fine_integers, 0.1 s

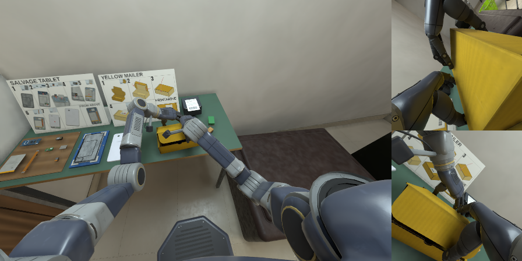R 552 -43 93, 21 1 -98, 97 7 21, 96, tips 15 -10 123, 21 104 125, 4 106 125, -13 107 122, -28 103 103. L 655 20 56, 30 -10 -95, -3 99 -12, 80, tips 15 1 124, 21 -94 126, 4 -94 126, -12 -95 122, -27 -95 107. Base. Camera 110 -14 616, 64 -12 -76, -18 -98 0
55205,-4252,9306,20297,21846,2273,9600,1508,-1049,12256,2077,10414,12474,420,10605,12548,-1274,10705,12187,-2774,10320,10287,65474,1996,5579,-725,28339,-1628,7979,1530,66,12446,2090,-9404,12552,364,-9423,12571,-1204,-9451,12200,-2712,-9507,10696,0,0,0

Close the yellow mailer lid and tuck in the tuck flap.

56472,-4138,9178,20589,22142,1847,9559,1528,-738,12269,2080,10606,12400,421,10622,12546,-1263,10635,12183,-2793,10481,10254,65316,1950,5431,-602,28357,-1594,8019,1460,35,12457,2335,-9458,12554,369,-9409,12572,-1201,-9467,12198,-2729,-9603,10688,18,-14,-1
